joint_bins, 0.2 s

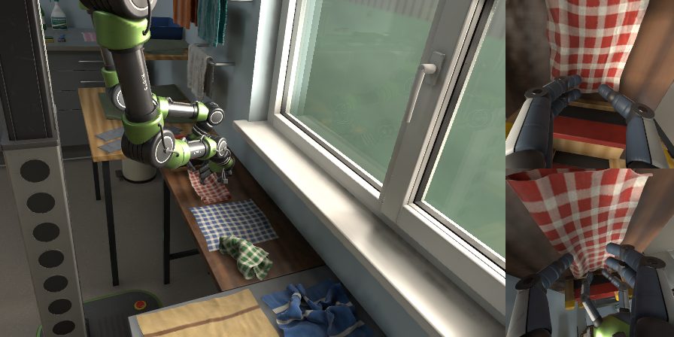R joints -39 6 68 -6 -32 -124, 439 140 43, -10 50 -86, -99 1 12, 47, tips 0 -33 145, 12 32 147, -12 31 147. L joints 6 4 74 -4 -112 -6, 425 261 34, 10 0 -99, -99 0 -10, 24, tips 0 21 146, 12 -20 147, -12 -20 147. Torso joints 779. Base. Camera -38 -1076 822, 41 77 -48, 90 -42 10

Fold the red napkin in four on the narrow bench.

128 132 116 130 136 125 95 128 128 128 128 128 128 128 128 128 128 136 113 127 125 128 50 128 128 128 128 128 128 128 128 128 128 128 128 128
